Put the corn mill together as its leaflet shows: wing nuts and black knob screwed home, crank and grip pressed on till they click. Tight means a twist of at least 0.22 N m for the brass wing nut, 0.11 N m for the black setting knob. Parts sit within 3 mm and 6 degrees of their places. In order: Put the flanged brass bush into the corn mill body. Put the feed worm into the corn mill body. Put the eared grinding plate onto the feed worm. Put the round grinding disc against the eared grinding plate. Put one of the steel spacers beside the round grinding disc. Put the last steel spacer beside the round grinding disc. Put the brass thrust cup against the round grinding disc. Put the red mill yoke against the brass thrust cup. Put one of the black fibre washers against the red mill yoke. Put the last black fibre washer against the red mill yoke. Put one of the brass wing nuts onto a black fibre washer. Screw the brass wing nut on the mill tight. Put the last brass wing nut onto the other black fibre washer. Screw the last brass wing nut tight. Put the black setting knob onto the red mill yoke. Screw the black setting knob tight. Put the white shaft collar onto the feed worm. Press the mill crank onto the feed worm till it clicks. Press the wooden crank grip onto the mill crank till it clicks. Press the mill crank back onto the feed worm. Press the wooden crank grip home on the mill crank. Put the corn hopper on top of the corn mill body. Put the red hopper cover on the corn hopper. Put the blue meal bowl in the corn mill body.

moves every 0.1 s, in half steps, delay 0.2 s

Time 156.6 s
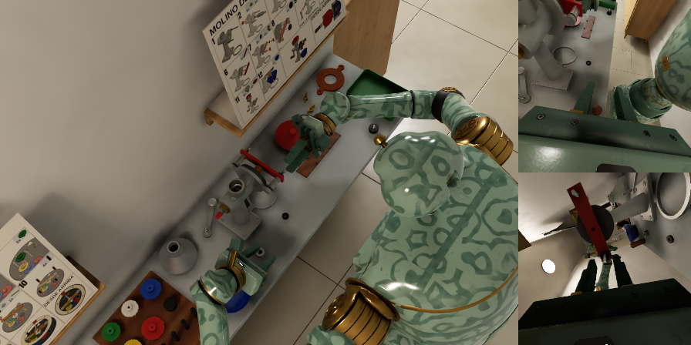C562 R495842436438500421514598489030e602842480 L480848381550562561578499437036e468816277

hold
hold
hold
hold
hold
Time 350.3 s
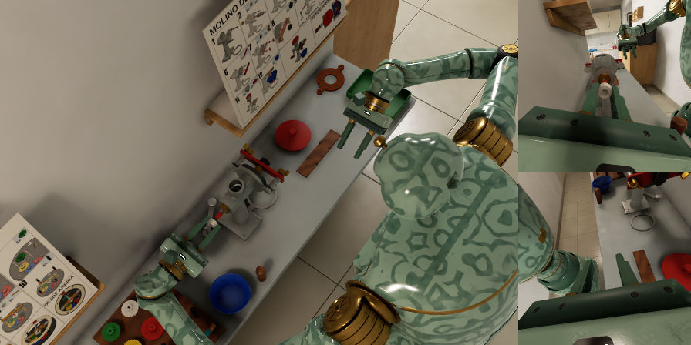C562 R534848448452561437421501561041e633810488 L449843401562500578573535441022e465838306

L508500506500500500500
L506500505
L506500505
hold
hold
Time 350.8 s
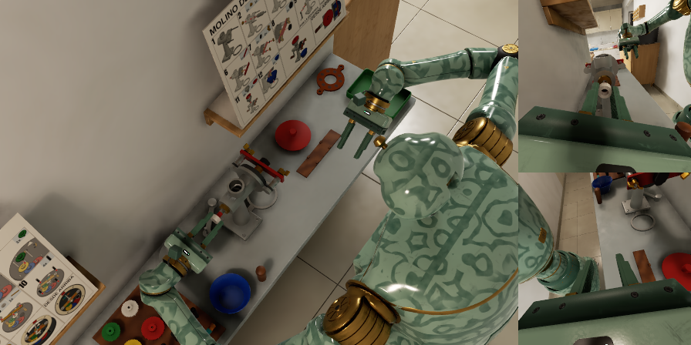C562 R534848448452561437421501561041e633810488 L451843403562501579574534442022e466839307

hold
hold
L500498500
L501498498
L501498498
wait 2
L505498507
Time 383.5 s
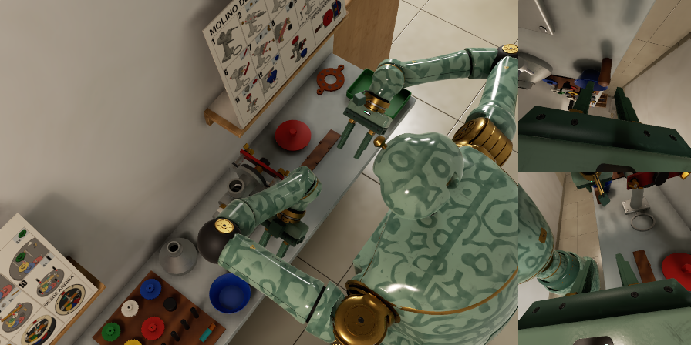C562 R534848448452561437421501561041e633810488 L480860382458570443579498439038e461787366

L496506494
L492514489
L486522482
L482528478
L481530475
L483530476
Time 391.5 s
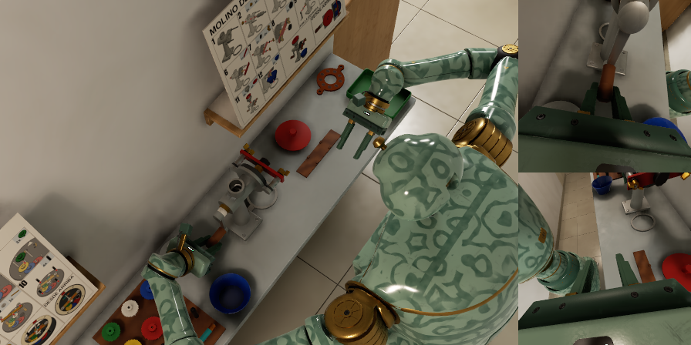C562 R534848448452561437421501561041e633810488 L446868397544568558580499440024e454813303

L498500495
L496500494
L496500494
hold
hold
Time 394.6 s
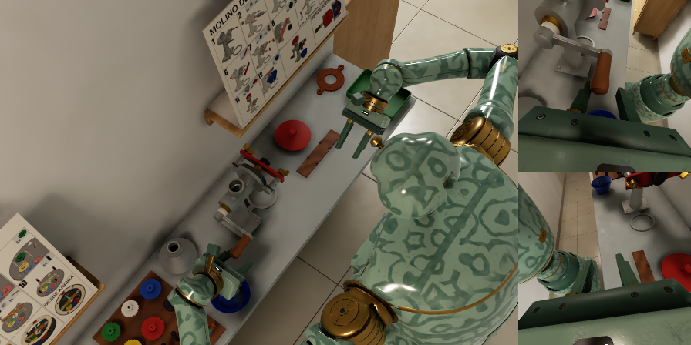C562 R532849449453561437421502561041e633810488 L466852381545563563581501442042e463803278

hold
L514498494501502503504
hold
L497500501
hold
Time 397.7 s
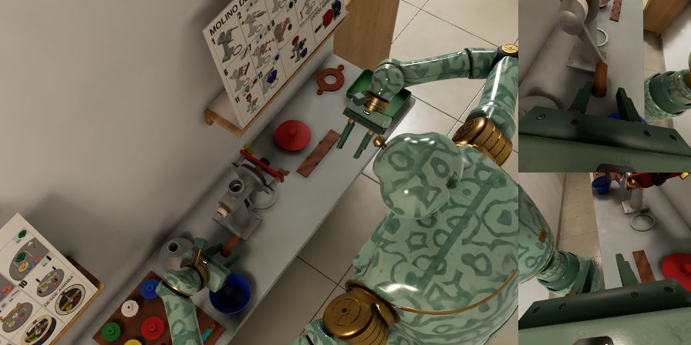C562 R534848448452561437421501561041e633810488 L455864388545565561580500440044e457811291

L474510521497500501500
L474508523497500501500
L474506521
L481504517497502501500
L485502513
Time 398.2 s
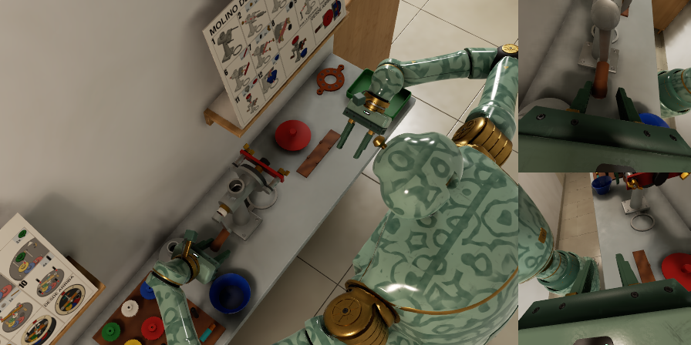C562 R534848448452561437421501561041e633810488 L448867394545567558579499439044e455814300

L492500507
L496500503
hold
hold
hold
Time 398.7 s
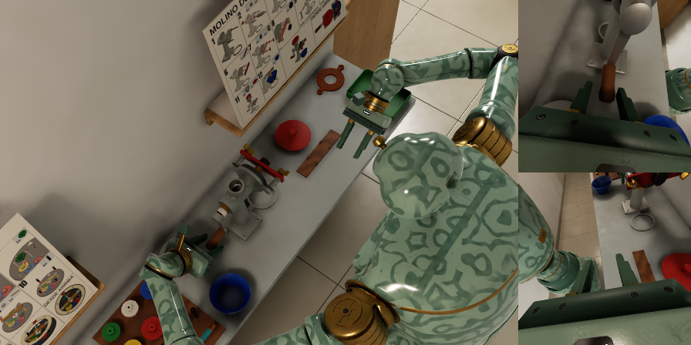C562 R534848448452561437421501561041e633810488 L445868396546568557579499439044e454814303

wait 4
L503500499
L504500497500500500460
L503498499500500500460
L503498499500500500460
L502498501500500500490
L500498500500500500490
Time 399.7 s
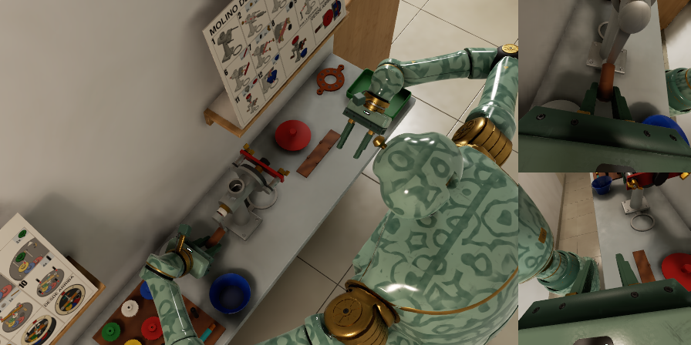C562 R534848448452561437421501561041e633810488 L446868396546568557579499439024e454814303

L500498500500500500490
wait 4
L504498502
L506498505
L506498505
L508498506
L507498508
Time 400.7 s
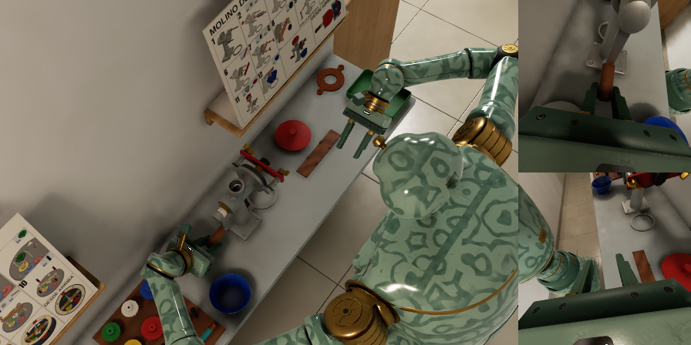C562 R534848448452561437421501561041e633810488 L446868397546568557579499439024e454814303

L507498508
hold
hold
hold
L508494506
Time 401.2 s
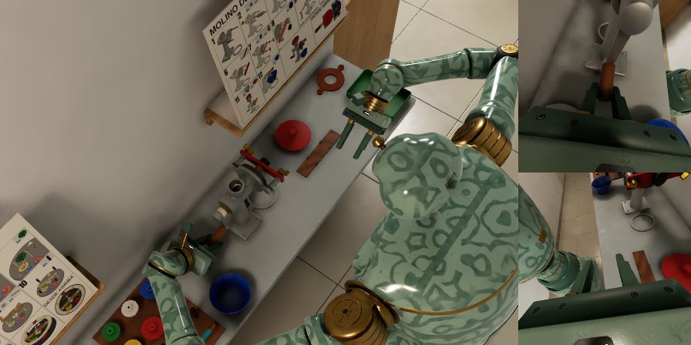C562 R534848448452561437421501561041e632810488 L447869398545568557579499439024e454814304

L511494510
L512494512
L512494512
L512494512
hold
hold
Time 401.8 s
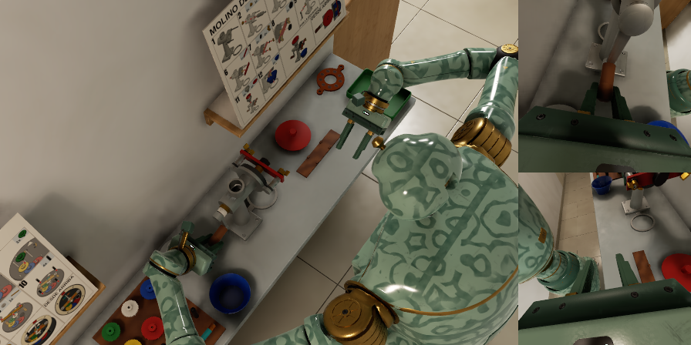C562 R533848448452561437421501561041e632810488 L447869398545569557579499439024e454814304

L506492505
L502492501
L499492497
L496494494503500499500
L498494495
hold
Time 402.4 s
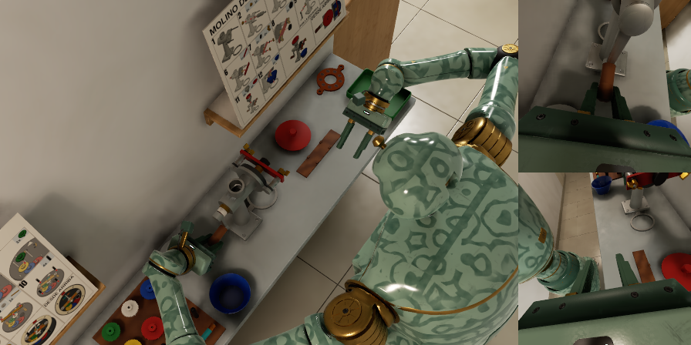C562 R534848449452561437421501561041e633810488 L447869398545569557579498439024e454814304

L501498498
hold
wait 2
L497498496
L496498494
hold
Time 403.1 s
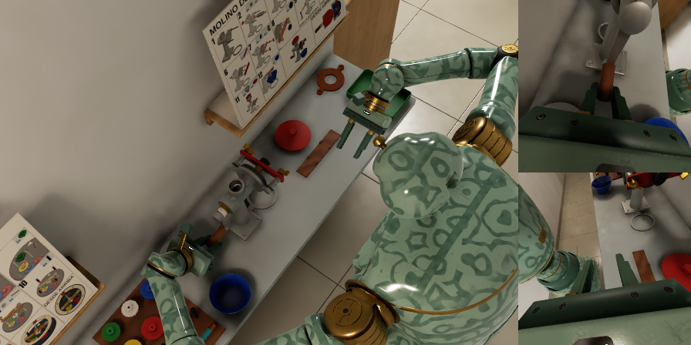C562 R534848448452561437421501561041e633810488 L446868397545568557579499439024e454814303

hold
hold
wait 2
L500496500500500500516
hold
L501498498
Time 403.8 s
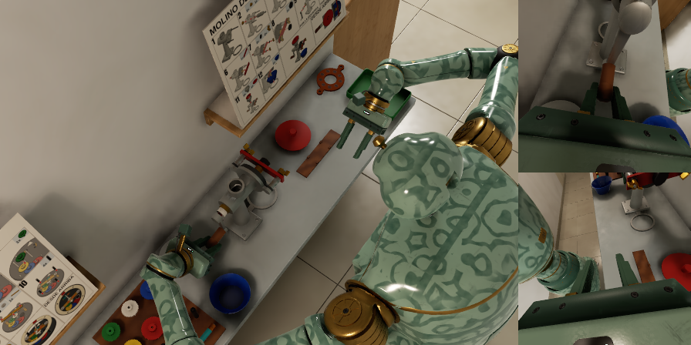C562 R534848448452561437421501561041e633810488 L446868396545568557579499439024e454814303

hold
L498498495
L494492490
L487482481
L479474470
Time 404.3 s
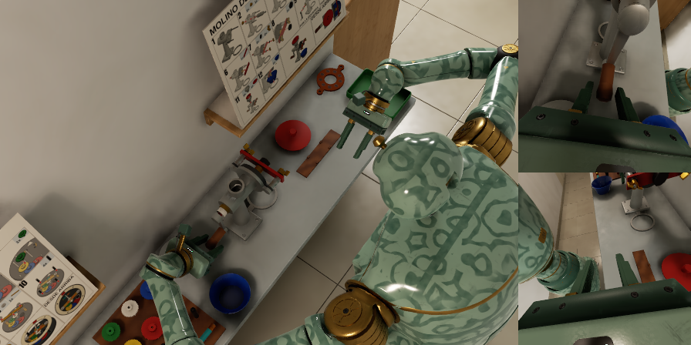C562 R534848448452561437421501561041e633810488 L445868396545568557579499439040e454814302

L475468464
L476466466503500499500
L483466476509500495500
L495466493518500486500
L504466506525502481500
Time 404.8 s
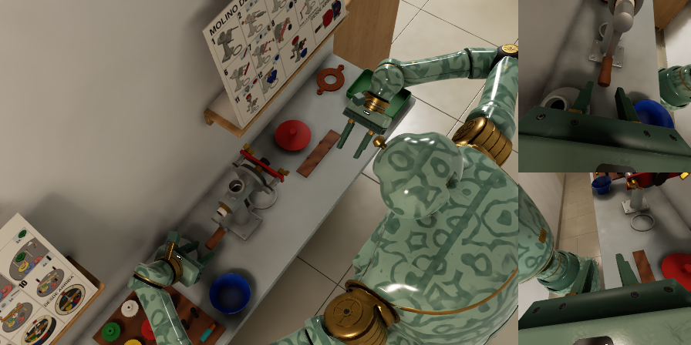C562 R534848448452561437421501561041e633810488 L440861389545568558579499439040e454810297

L508466511527502480500
L509466513527500480500
L511468514528500478500e503514504
L512470517528500478500
L513472519528500478500
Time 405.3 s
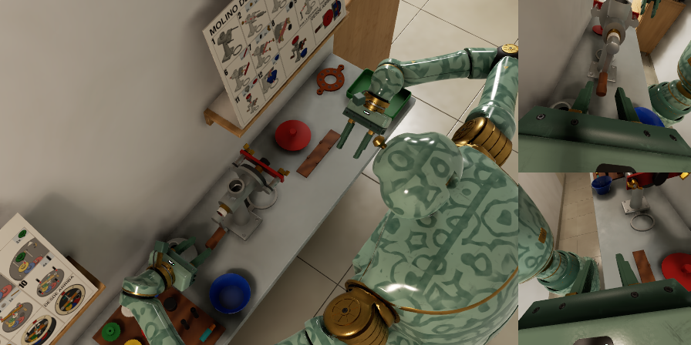C562 R534848448452561437421501561041e633810488 L441852389554546570579500439040e456813296

L516474521530500479500
L518476522530500479500
L516478521525500481500
L512484517519500485500
L508490511513500491500
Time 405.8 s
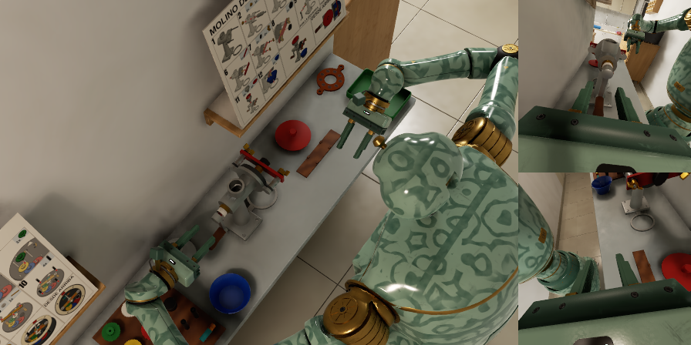C562 R534848448452561437421501561041e633810488 L445844396561511578579502439040e457821300

L506492505509500495500
hold
hold
hold
hold
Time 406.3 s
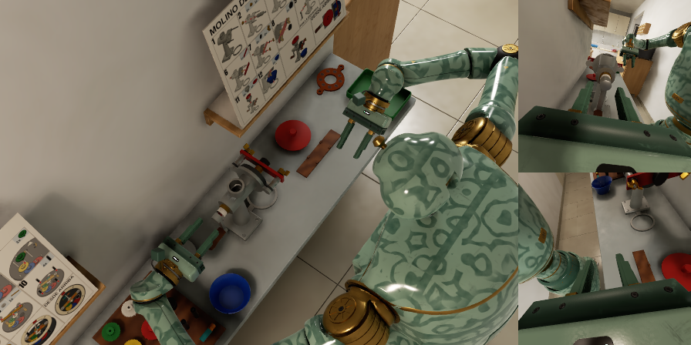C562 R534848448452561437421501561041e633810488 L446842398561500579579502439040e458823301

L508500506
L514498513
L521498521
L524498525
L519498520
L510498511
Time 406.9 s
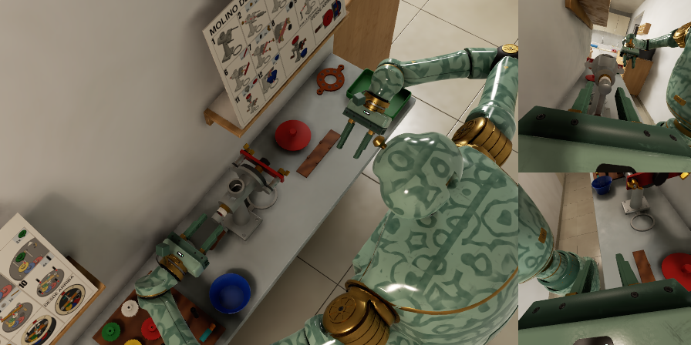C562 R534848448452561437421501561041e633810488 L450842402561500579579502439040e458824302

hold
L502498501501500498500
L501498498501500498460
hold
hold
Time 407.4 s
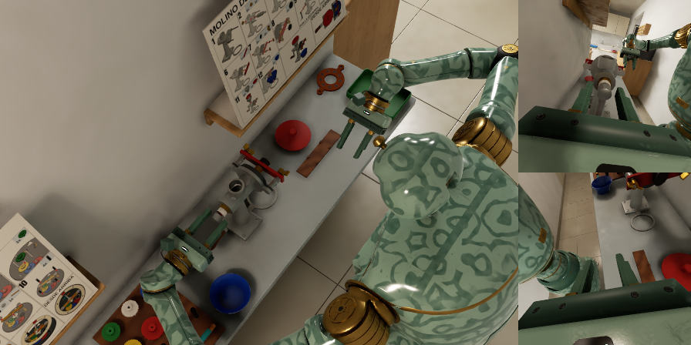C562 R534848448452561437421501561041e633810488 L452842404561500579579502439026e458825303

hold
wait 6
L505500504
L507500508
L508500511
L510500511
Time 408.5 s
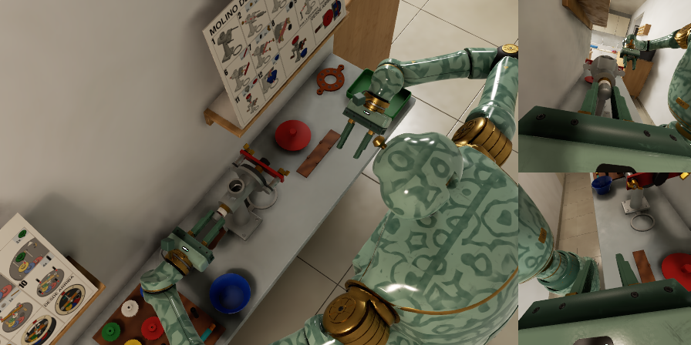C562 R534848448452561437421501561041e633810488 L452842404561500579579502439023e458825303

L512500512
L513500515
hold
L512500512
hold
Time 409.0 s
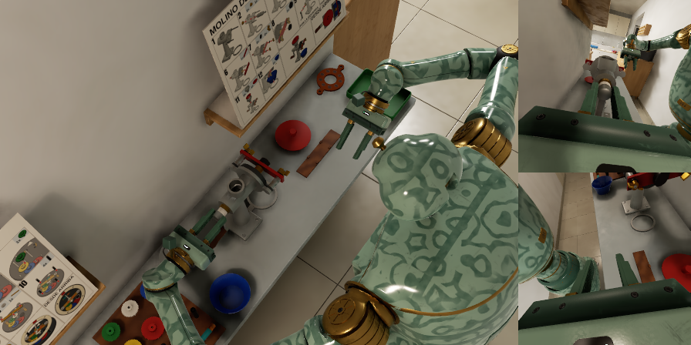C562 R534848448452561437421501561041e632810488 L453842405561500579579502439024e458825303

hold
L509500509
L506500505
L502500501
L499500497
L496500494
L495500493
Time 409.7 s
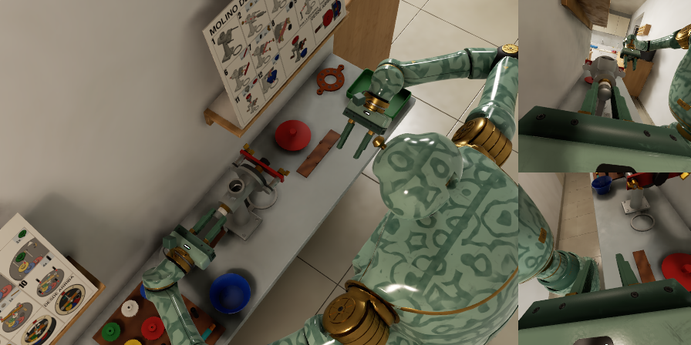C562 R534848448452561437421501561041e633810488 L453842405561500579579502439023e458825303

L495500493
L496500494
hold
hold
L498500495
L499500497
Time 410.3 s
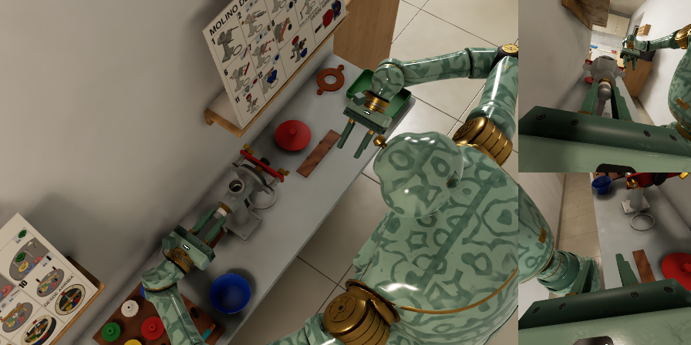C562 R534848449452561437421501561041e633810488 L452842405561500579579502439023e458825303

L501500498
L500500500499500502517
hold
L501500498500500500500
hold
L499498497
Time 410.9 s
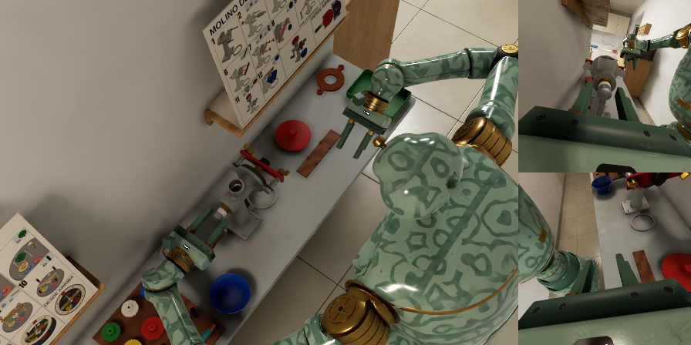C562 R534848448452561437421501561041e632810488 L452842405561500579579502439040e458825303

L492498489
L483500476
L474502463496500503500e495480487
L466506455490500506500
L468512460481500515500
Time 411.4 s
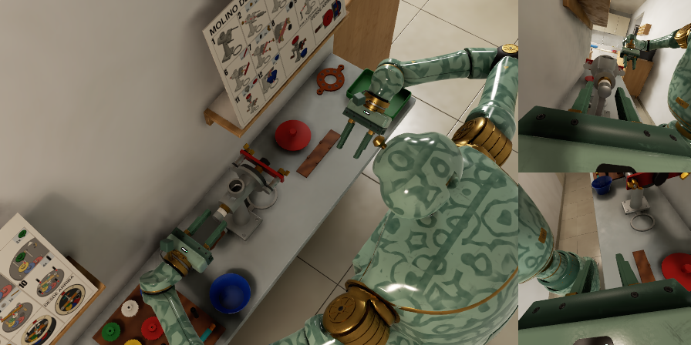C562 R534848448452561437421501561041e633810488 L451842402561500579579502439040e458825302

L477520469473500520500
L482522473469500523500
L483522476469500523500
L484526477469500523500
L487528481469500523500
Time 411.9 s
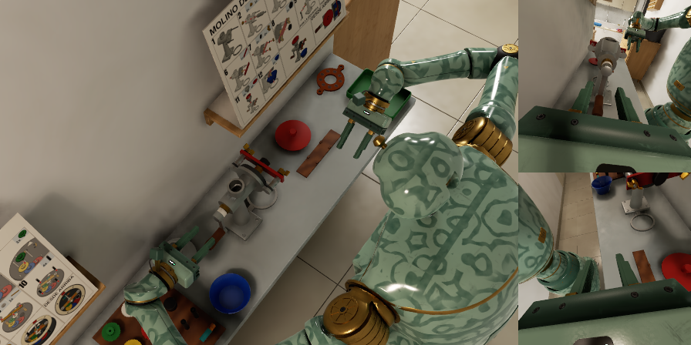C562 R534848448452561437421501561041e633810488 L443847392559527576579501439040e456815296

L490530484469500523500
L491532487469500523500
L494534490472500522500
L496534494475500519500
L501528503485500513500
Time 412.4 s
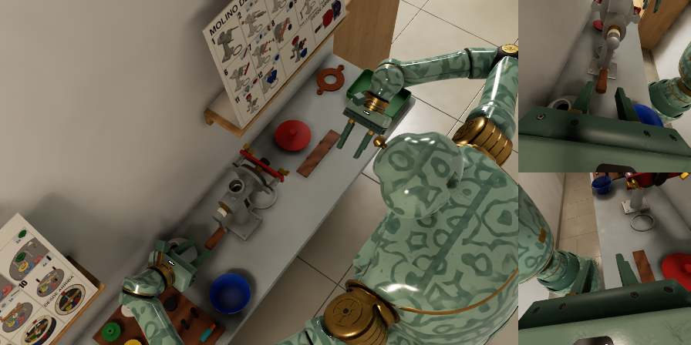C562 R534848448452561437421501561041e633810488 L440854388551556566579499439040e455810296

L506522510
L506514510
L505506504498500499500
hold
hold
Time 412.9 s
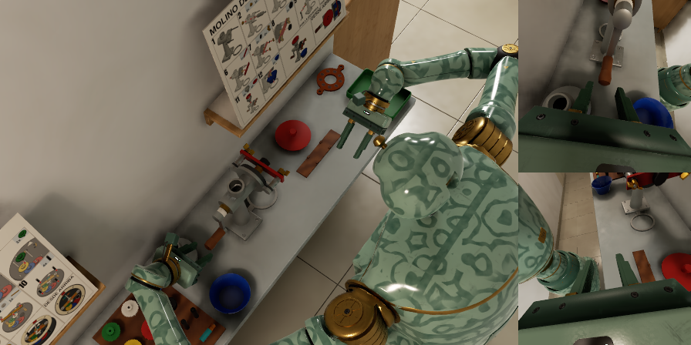C562 R534848448452561437421501561041e633810488 L440861389545568558579499439040e454810298

hold
L505504507
L509510513
L517516519
L520520523
L518520522
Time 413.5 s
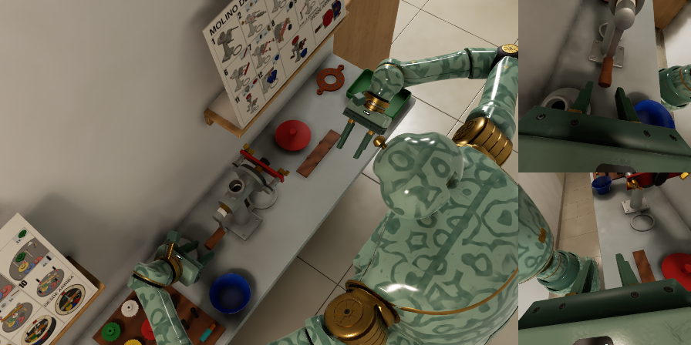C562 R534848448452561437421501561041e633810488 L441863391546568558579499439040e454811300

L515516520
L511512514
L507508508
hold
hold
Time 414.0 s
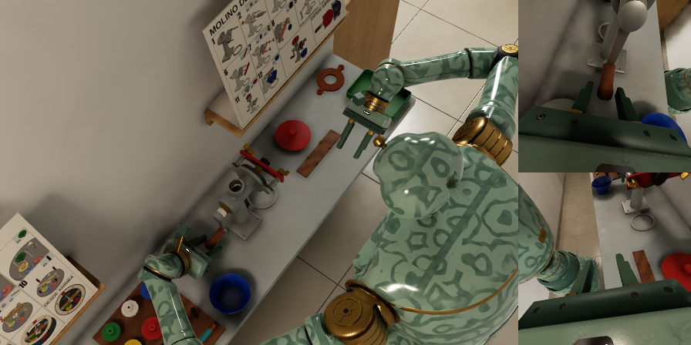C562 R534848448452561437421501561041e633810488 L445868396546568558579499439040e454814303

L500498500500500500460
hold
hold
hold
hold
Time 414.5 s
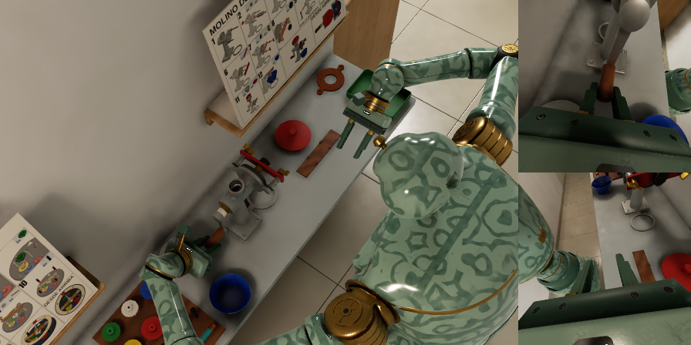C562 R534848448452561437421501561041e633810488 L446868396546568558579499439025e454814303

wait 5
L504500502
L505500504
L508500506
L509500509
L511498510
L510498511
hold
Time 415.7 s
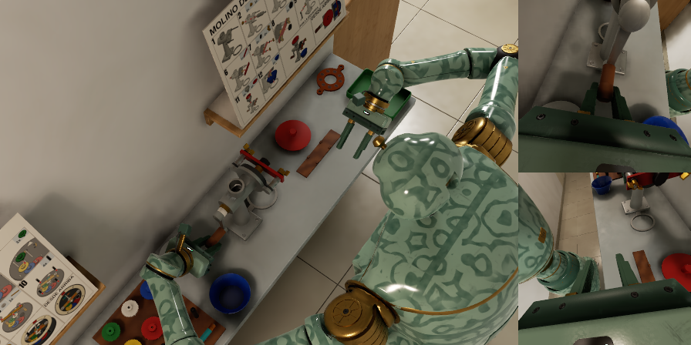C562 R534848448452561437421501561041e632810488 L446868397545568558579499439024e454814303

L511496510
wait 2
L507496503
L503496499
L498496495
L497496492
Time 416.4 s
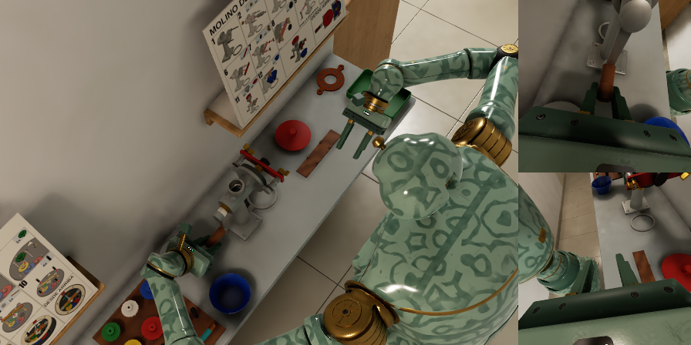C562 R534848448452561437421501561041e633810488 L446868397545568557579499439024e454814303

L496498494
hold
hold
L498500495
L496500494
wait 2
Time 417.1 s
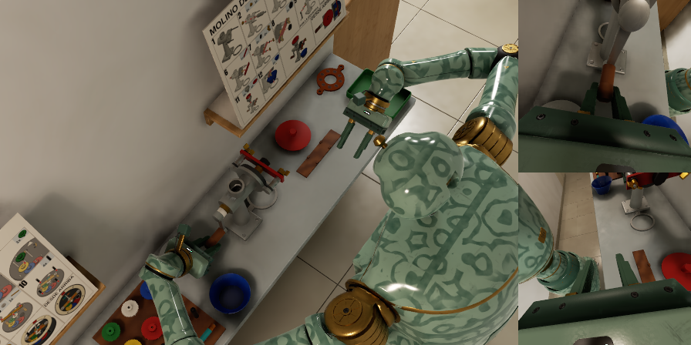C562 R534848449452561437421501561041e633810488 L446868396546568558579499439024e454814303

L497500496
hold
L499500497
L500500500500500500516
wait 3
L501498498
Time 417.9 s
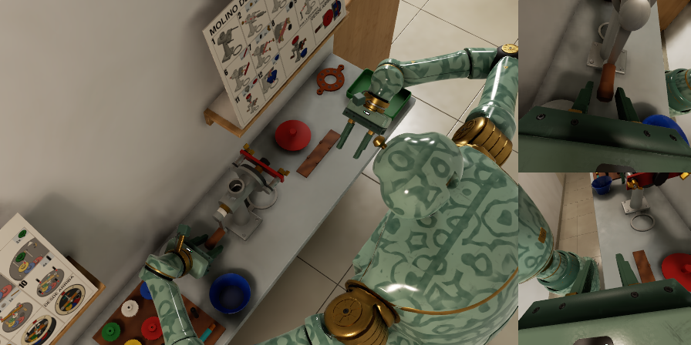C562 R534848448452561437421501561041e632810488 L445868396546568558579499439040e454814303

L497492492
L492486485
L483476476
L478468467
L475466464
L476468466
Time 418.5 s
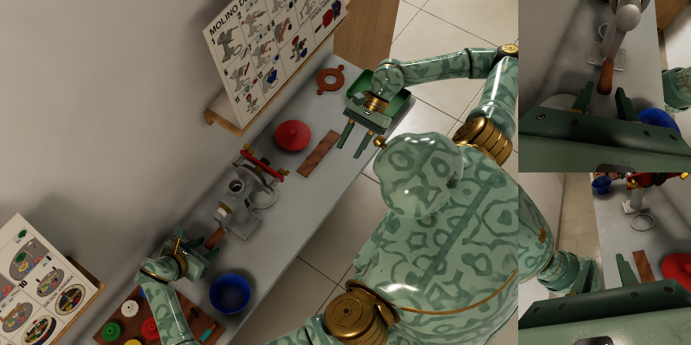C562 R534848448452561437421501561041e633810488 L442863391546568558579499439040e454811299

L483476476
L490486484
L497492492
L499496497
hold
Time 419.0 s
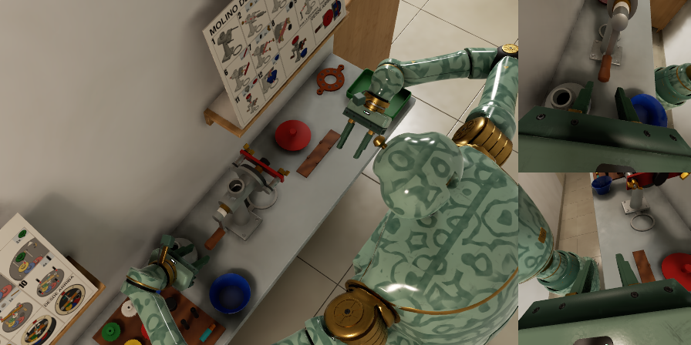C562 R534848448452561437421501561041e633810488 L438858385546568558579499439040e455808296

hold
hold
L515496496
L534492494503500499500
L560486491
L581480488504500497500
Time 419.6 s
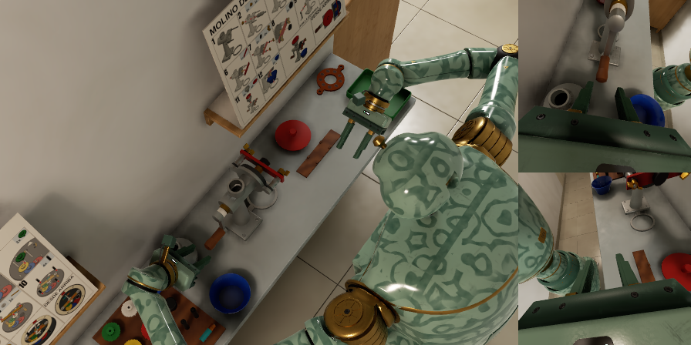C562 R534848448452561437421501561041e633810488 L442857385546567558579499439040e455808294

L593476487504500495500e519480451
L596476484504500495500
L594476485504502495500
L591478486504502495500
L577480488504500495500
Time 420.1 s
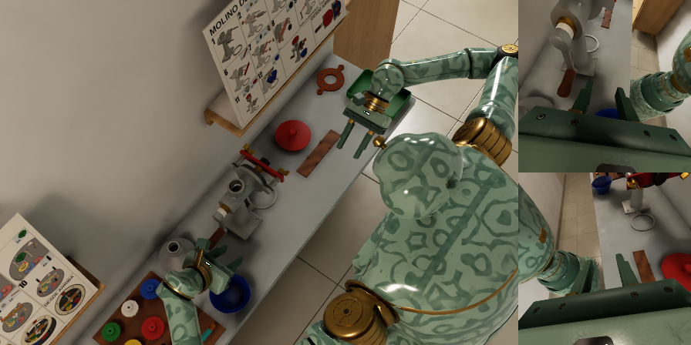C562 R534848448452561437421501561041e633811488 L463852382547565560579499439040e460804283

L561484489
L541490493
L524494496503502499500
L512498497
hold
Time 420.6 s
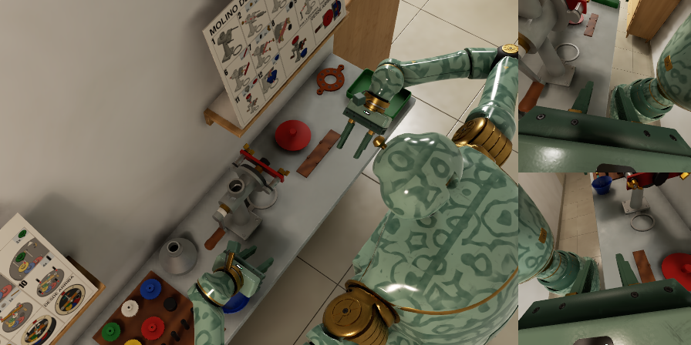C562 R534848448452561437421501561041e633811488 L479848380548562562579499439040e464802276

hold
hold
B500503500
B500510500
B499521500
B499532500
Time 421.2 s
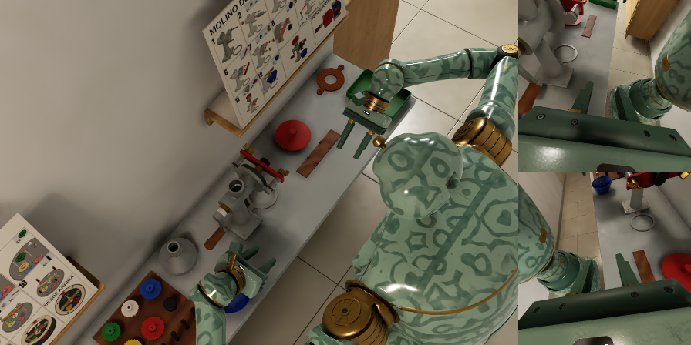C562 R533848448452561437421501561041e631810486 L480848380549562562579499438040e463802274

B500541500
B500548500
B499553500
B499555500
B499553500
